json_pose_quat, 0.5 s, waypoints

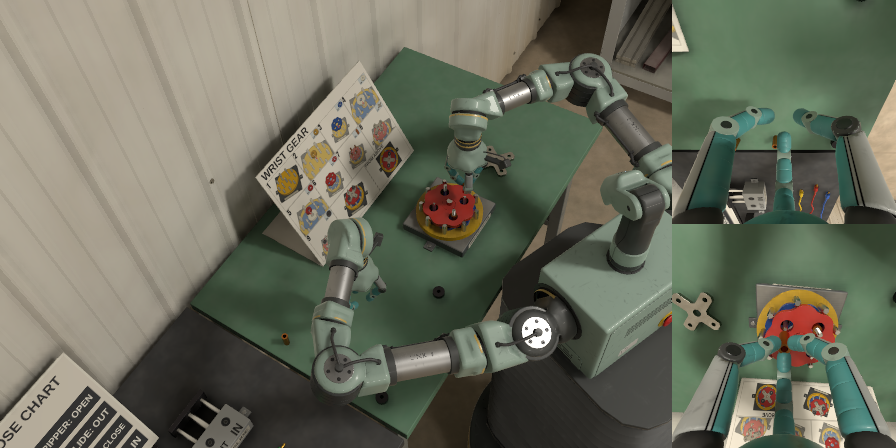R 469 6 139, 0 0 -100, 6 100 0, 10, tips 0 -13 146, 12 7 146, -11 7 146. L 380 380 125, 0 0 -100, -62 -78 0, 26, tips 0 21 146, 18 -11 147, -18 -10 146. Base. Camera -390 770 1676, 51 -24 -82, -56 -82 -11
{"right": {"position": [0.469, 0.006, 0.139], "rotation": [0.002, -0.032, -0.999, 0.001], "gripper": 0.010, "thumb": [0.000, -0.013, 0.146], "index": [0.012, 0.007, 0.146], "middle": [-0.011, 0.007, 0.146]}, "left": {"position": [0.380, 0.380, 0.125], "rotation": [0.000, -0.944, 0.330, 0.000], "gripper": 0.026, "thumb": [0.000, 0.021, 0.146], "index": [0.018, -0.011, 0.147], "middle": [-0.018, -0.010, 0.146]}, "base": [0.000, 0.000, 0.000]}

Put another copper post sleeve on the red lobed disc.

{"right": {"position": [0.470, 0.009, 0.123], "rotation": [0.006, -0.032, -0.999, 0.001], "gripper": 0.000, "thumb": [0.000, -0.006, 0.143], "index": [0.003, 0.002, 0.142], "middle": [-0.003, 0.002, 0.141]}, "left": {"rotation": [0.001, -0.944, 0.330, 0.000], "index": [0.018, -0.010, 0.147], "middle": [-0.018, -0.010, 0.147]}}
